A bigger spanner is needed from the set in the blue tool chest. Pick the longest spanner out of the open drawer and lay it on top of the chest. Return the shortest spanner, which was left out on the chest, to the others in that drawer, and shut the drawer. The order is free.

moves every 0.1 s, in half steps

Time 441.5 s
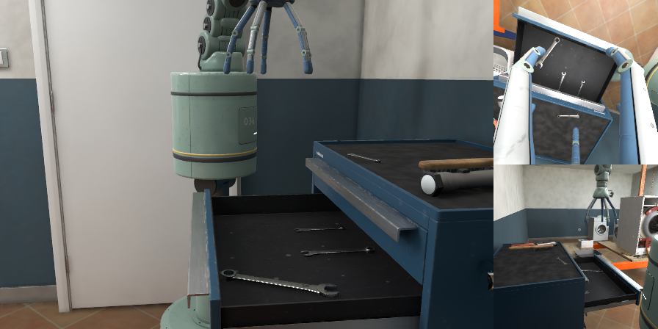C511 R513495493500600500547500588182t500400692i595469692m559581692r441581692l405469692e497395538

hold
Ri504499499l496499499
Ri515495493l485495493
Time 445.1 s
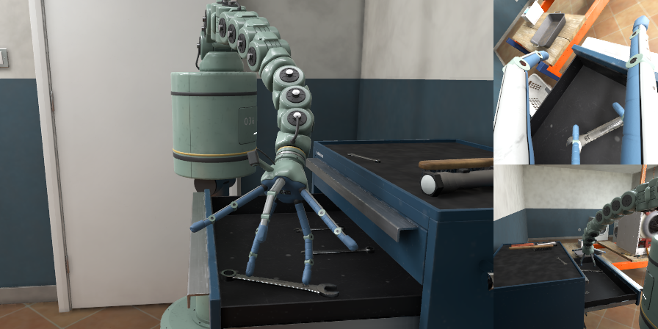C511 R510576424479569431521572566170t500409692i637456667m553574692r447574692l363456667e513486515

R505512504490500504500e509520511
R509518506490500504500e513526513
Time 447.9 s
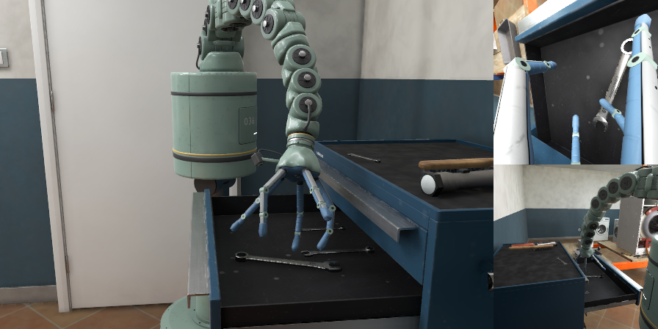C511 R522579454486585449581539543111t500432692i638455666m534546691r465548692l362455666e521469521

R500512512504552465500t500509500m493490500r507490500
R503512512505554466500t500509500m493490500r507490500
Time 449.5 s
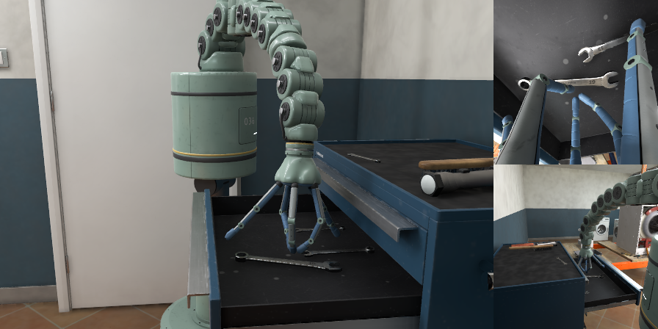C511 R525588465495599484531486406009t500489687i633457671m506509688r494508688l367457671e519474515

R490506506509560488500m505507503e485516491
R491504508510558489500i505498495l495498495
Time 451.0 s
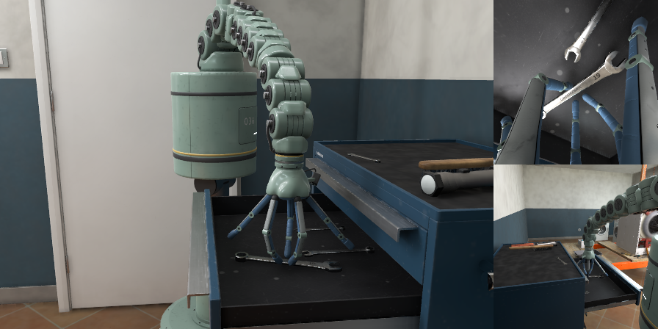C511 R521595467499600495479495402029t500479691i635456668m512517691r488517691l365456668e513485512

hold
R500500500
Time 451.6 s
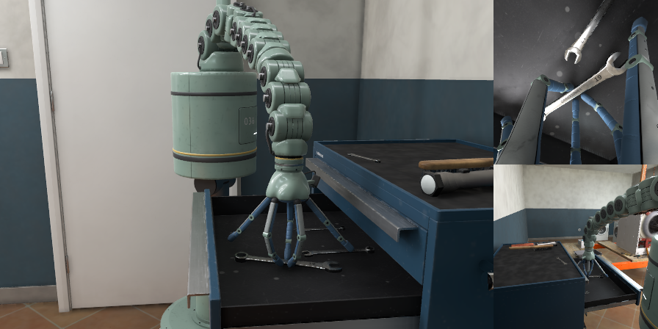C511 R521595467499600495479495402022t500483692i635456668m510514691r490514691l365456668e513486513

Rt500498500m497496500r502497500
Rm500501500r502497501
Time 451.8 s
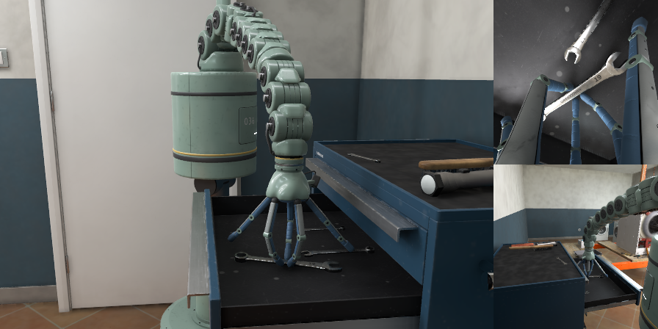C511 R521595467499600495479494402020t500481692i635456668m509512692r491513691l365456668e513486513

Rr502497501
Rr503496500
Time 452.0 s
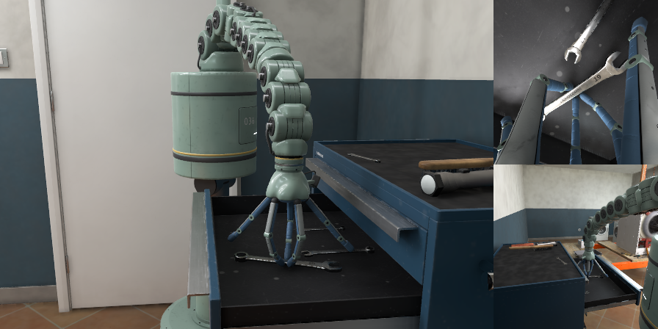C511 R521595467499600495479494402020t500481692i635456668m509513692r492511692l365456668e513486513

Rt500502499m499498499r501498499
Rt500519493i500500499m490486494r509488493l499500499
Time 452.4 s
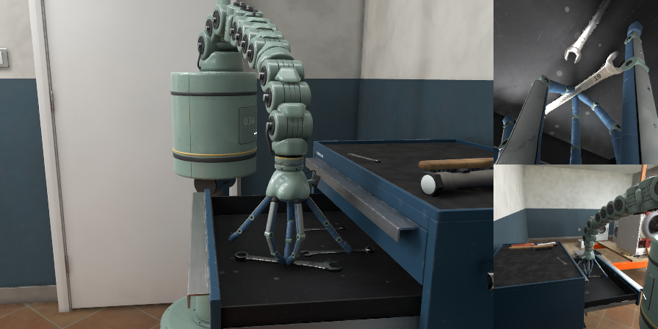C511 R521595467499600495479494402010t500487689i630458673m506509690r494508690l368457671e513486513

Rt500533482i494502505m482476485r518475484l508503506
Rt500534481i494502505m482475484r519474483l507502505
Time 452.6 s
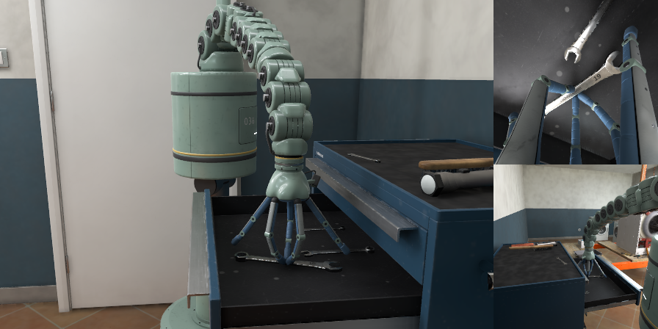C511 R521595467499600495479495402010t500487689i625459677m506508690r494508690l377460679e513486513

Rt500535480i496501503m481474483l504501503
Rt500536480i497501502r520473482
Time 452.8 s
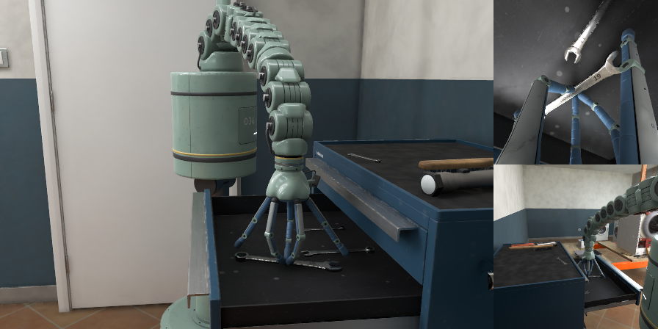C511 R521595467499600495479495402010t500487689i623460679m506508690r494508690l381461682e513486513

Rt500537479i497501502m480473482r520472481l498499498
R500498500
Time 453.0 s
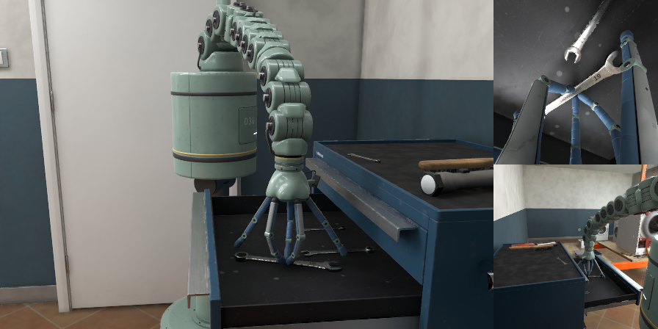C511 R521595467499600495479495402010t500487689i621461680m506508690r494508690l383462683e513486513

R500494500t500539477i496501503m479472481r521471480l499500499
R500486500
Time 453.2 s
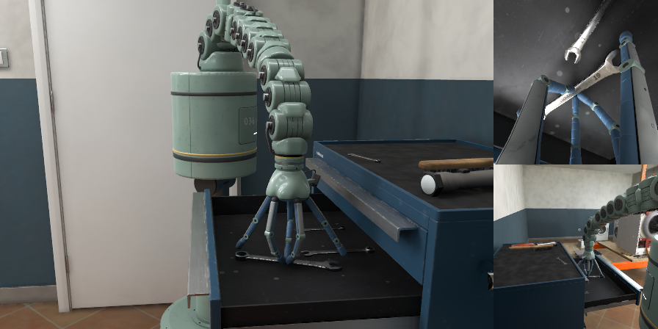C511 R521594467499600495479495402009t500486690i619461681m506508690r494508690l386463685e513485512

R500476500
R499466498i500500499r521471480l495498497
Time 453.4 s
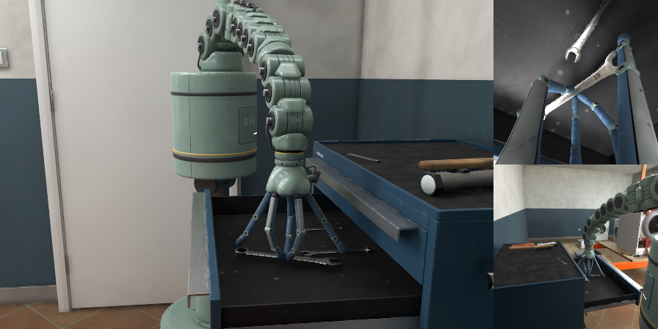C511 R521592467499600494479494402009t500486690i618462683m506508690r494508690l386463685e513483512

R500462500
R500472500
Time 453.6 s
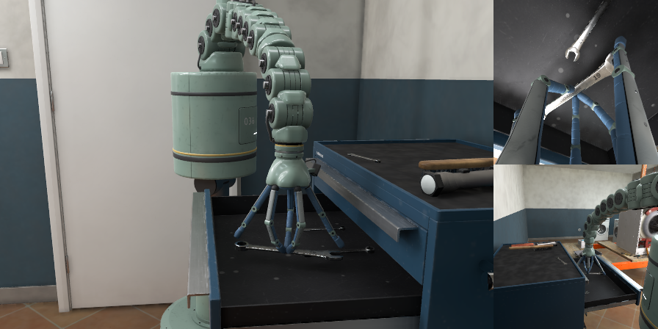C511 R521589467499600494479494402009t500486690i614463685m506508690r495508690l382462682e513478512

hold
hold
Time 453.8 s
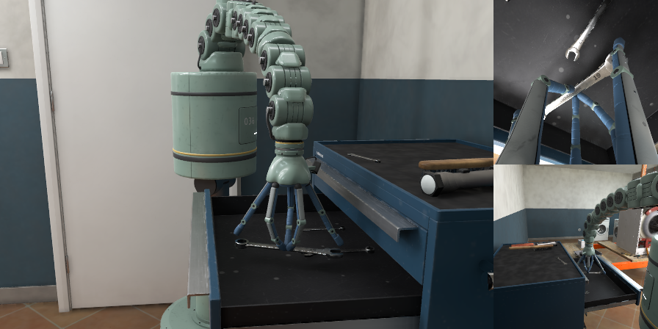C511 R521587467499600494479494402009t500486690i612464686m506508690r495508690l381461682e513477512

hold
hold
R487480501501508502500
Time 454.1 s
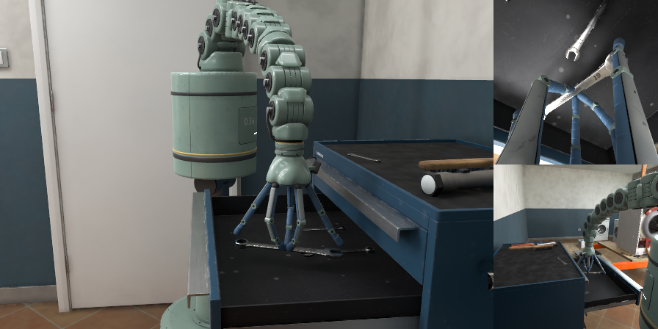C511 R521587467499600495479494402009t500486690i612464686m506508690r495508690l381461682e513477512

R471460502501516502500
R461436505502526503500
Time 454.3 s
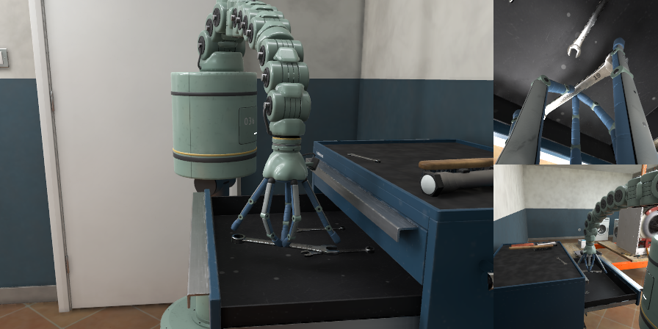C511 R518584467498600495474494404009t500486690i612464686m506508690r495508690l381461682e512473512

R454424509503532505500
R451414516503534505500
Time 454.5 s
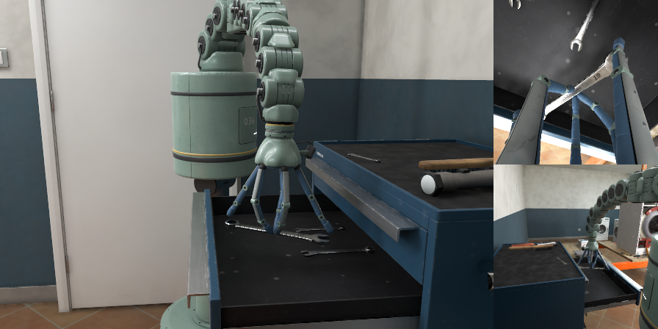C511 R514576468496600496463495407009t500486690i612464686m506508690r495508690l381461682e510465512

R453410519502534503500
R471412529501532502500
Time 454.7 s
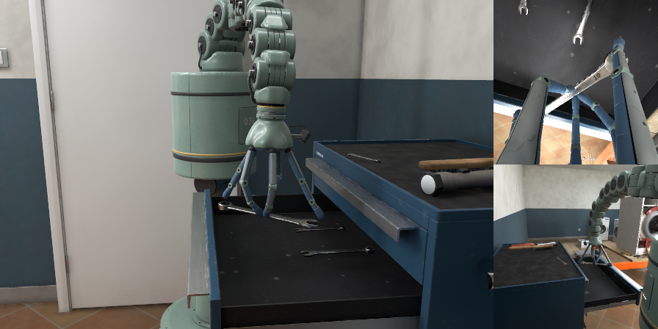C511 R508567470495600496452494412009t500486690i612464686m506508690r495508690l381461682e507455513

R498414534500530500500
R529414541499528498500
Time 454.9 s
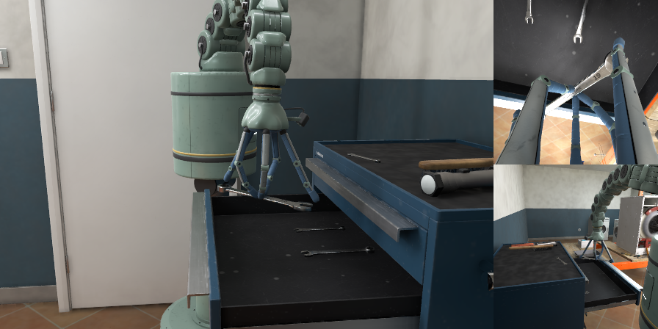C511 R508558474495600496443494418009t500487690i612464686m506508690r495508690l381461682e506445516

R557416547501524497500
R580422550501522497500
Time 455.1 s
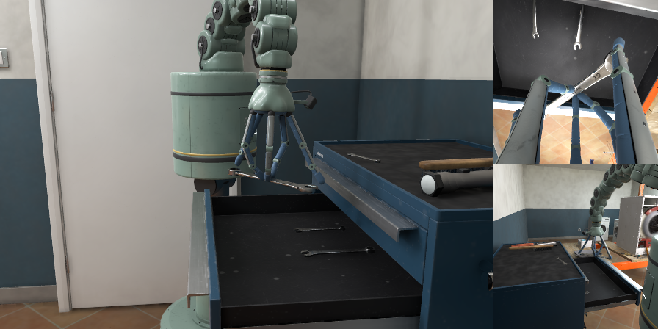C511 R513549478496600496436494424009t500486690i612464686m506508690r495508690l381461682e507436520

R589430553502520496500
R597438551501518497500
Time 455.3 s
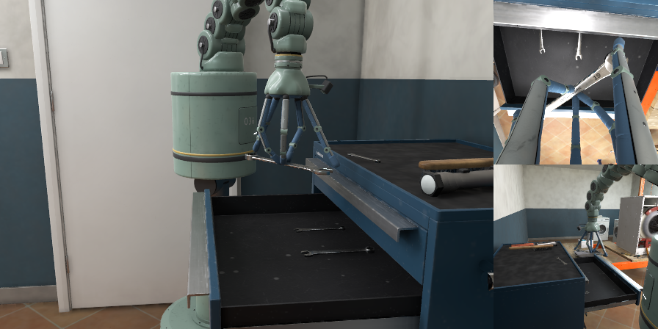C511 R522542484497600496430495429009t500486690i612464686m506508690r495508690l381461682e511429524

R602450555503516498500
R608460554503516498500
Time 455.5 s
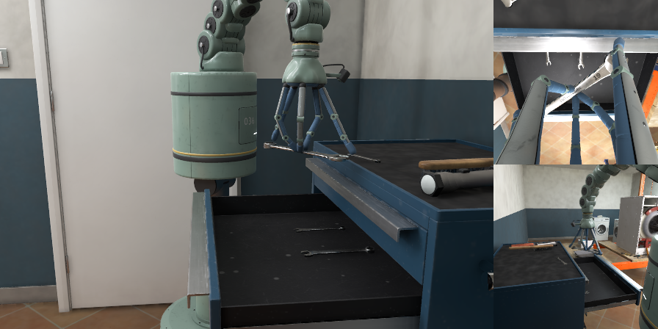C511 R533536490497600497426496433009t500486690i612464686m506508690r495508690l381461682e517424528

R609472553502516496500
R613480551501514497500
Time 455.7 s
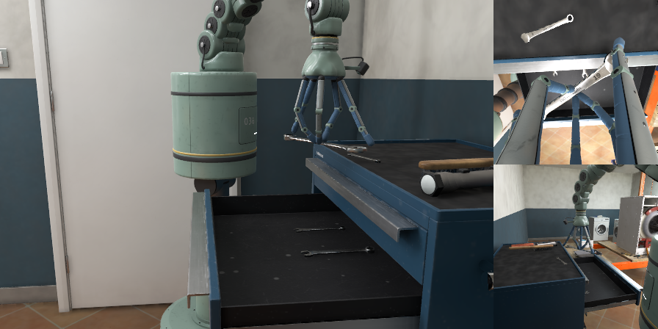C511 R541534494498600498423497436009t500486690i612464686m506508690r495508690l381461682e525422532

R614486552502514499500
R614490552503514498500
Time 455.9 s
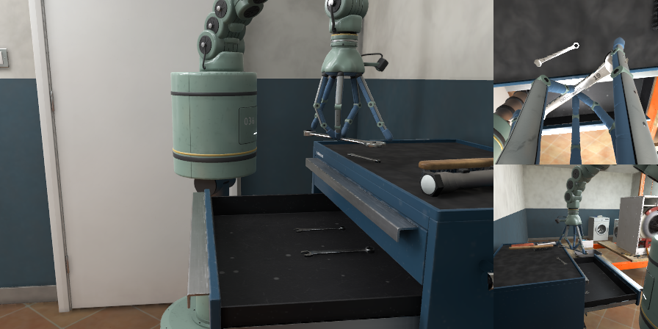C511 R556532500498600498419497441009t500486690i612464686m506508690r495508690l381461682e533422536

R612494553503514498500
R613498551501514497500
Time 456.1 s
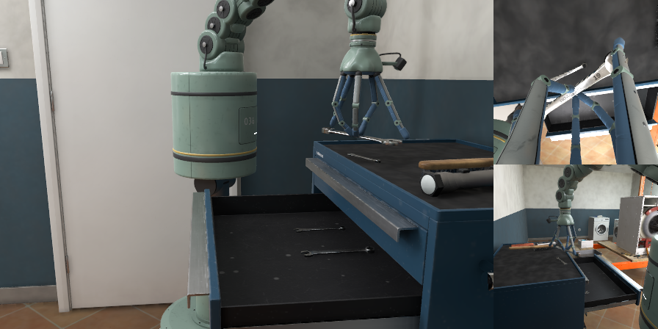C511 R568531506498600499416498446009t500487690i612464686m506508690r495508690l381461682e542424540

R611508552502512499500
R599524547502512499500
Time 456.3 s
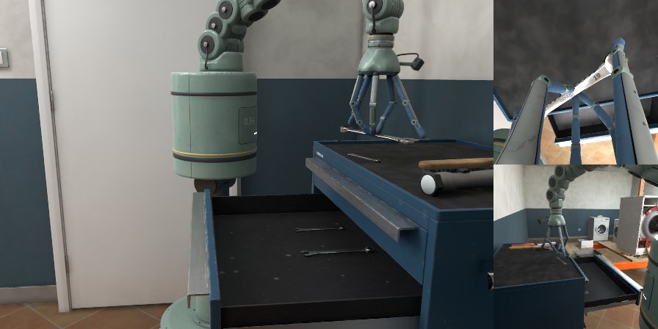C511 R580532512498600500414498450009t500486690i612464686m506508690r495508690l381461682e550427545

R584538538501510497500
R557548528501506497500
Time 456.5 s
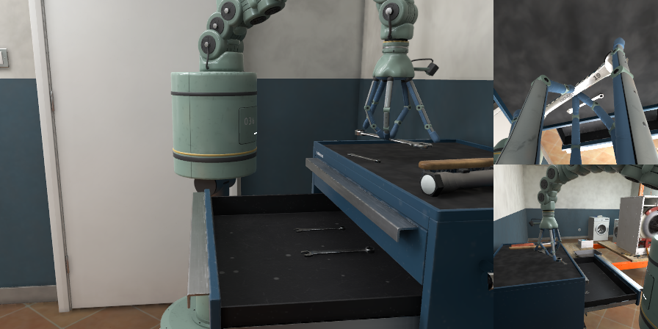C511 R589536516498600501412499453009t500486690i612464686m506508690r495508690l381461682e557433547

R534546517498504497500
R516536507
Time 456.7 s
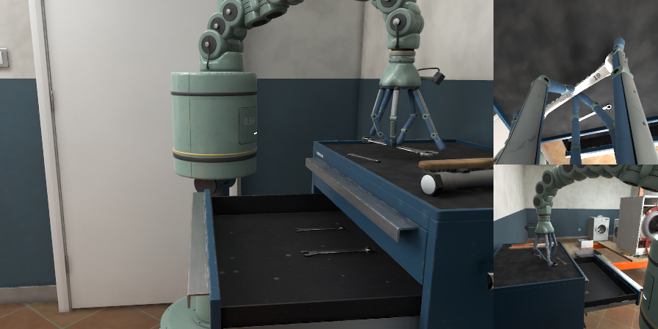C511 R593541518499600500411499455009t500486690i612464686m506508690r495508690l381461682e560437549

R508524505
R503512501
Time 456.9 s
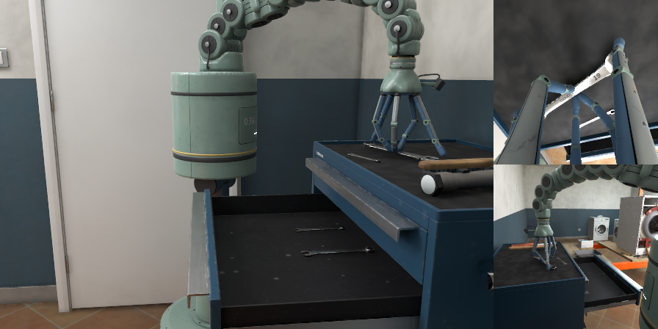C511 R594543518499600500411499455009t500486690i612464686m506508690r495508690l381461682e561439549

R502506499t500539477i506498496
Rt500529485i515495490m486480488r515479487l495498496
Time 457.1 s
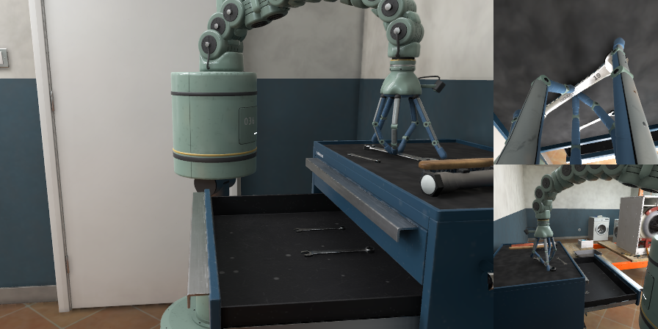C511 R594545518499600500411499455009t500486689i612464686m506508689r495508690l381461682e561440549

Rt500509496i521493485m497496497r503496496l491497493
Rt500495501m505508501r494508501l484495487
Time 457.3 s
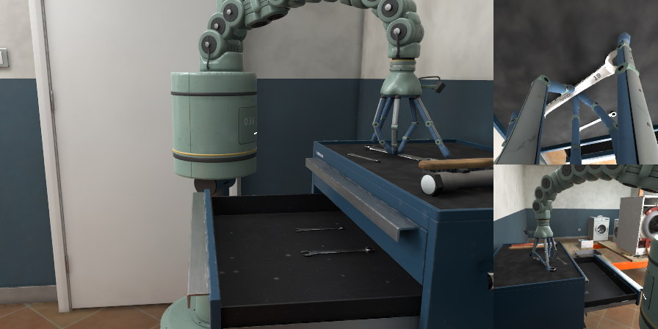C511 R595545518500600500411500455009t500486690i622460679m506508689r495508690l376460678e561440549

Rt500492502i509497492m507510502r493510502l485495487
Rt500491503i505498495m507510503r492511503
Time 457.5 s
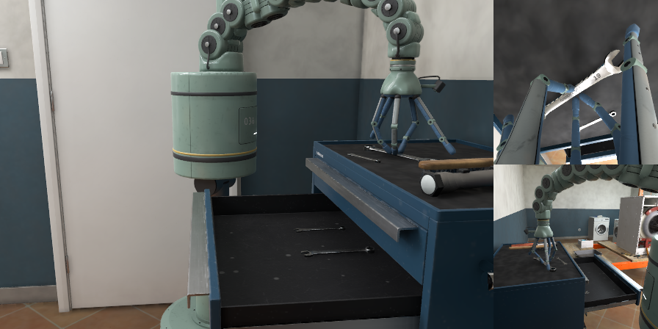C511 R594544518500600500411500455015t500485689i629458674m508511689r492511690l368457671e561440549

Rt500496501i506498495m503504501r497504501
Ri507498494
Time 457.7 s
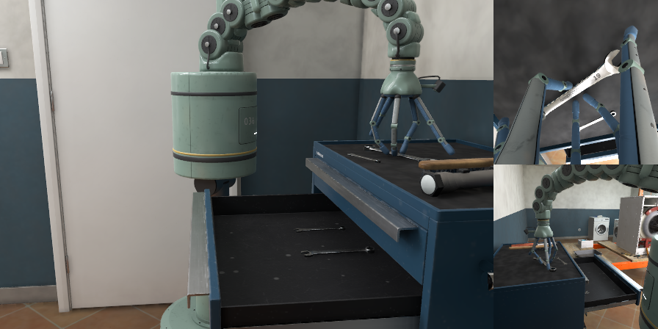C511 R594544518500600500411500455032t500478692i628459675m513518692r487518692l362455665e561440549

Rt500501500i507498494m499499500r501499500
Ri507498494
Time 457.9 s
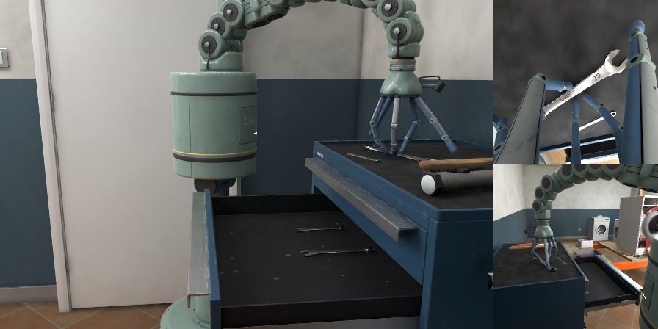C511 R594544518500600500411500455030t500479691i633457670m513517691r487518692l361455665e561440549

hold
hold
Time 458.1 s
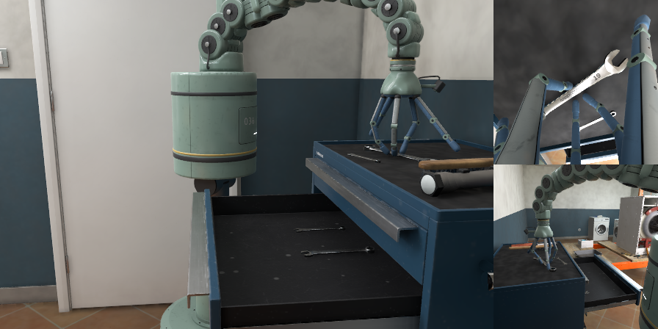C511 R594544518500600500411500455029t500479692i637455667m512517691r488517692l361455665e561440549

R495490499t500502500r501499500
R486480497500502500500t500512495i499500500m494491496r507491496l504501503
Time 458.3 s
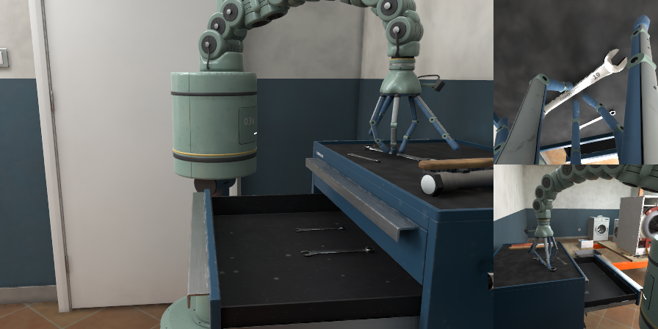C511 R594543518500600500411500455027t500481692i637456667m512516691r488516692l362455665e561439549

R473472491t500503500i501500498m499498500r502498500l501500500
R456470485500504500500t500507498i502500498m496495498r504494498l501500501
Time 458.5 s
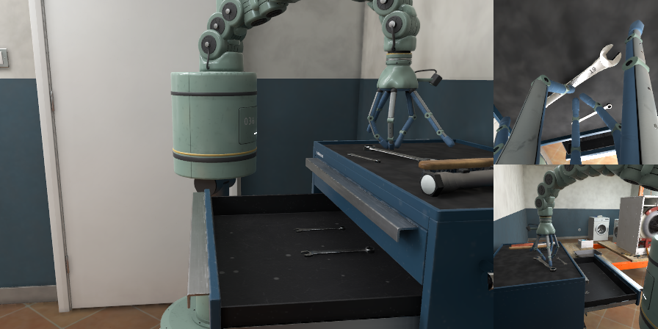C511 R591540517500600499410500456017t500486690i632457671m509512690r491512690l364456667e559436548

R427474477501504502500t500519492i501500499m490487494r510486494l505502504
R408480472501506502500t500497501i506498494m501501501r499501501l499500499
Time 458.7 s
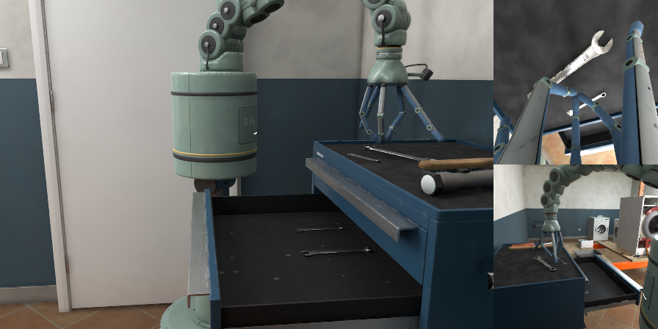C511 R582537514500600499409500457000t500497686i631457672m505506688r496506688l366457669e554431546

R414498475503506501500i503499497
R441506480i508498493r495507503
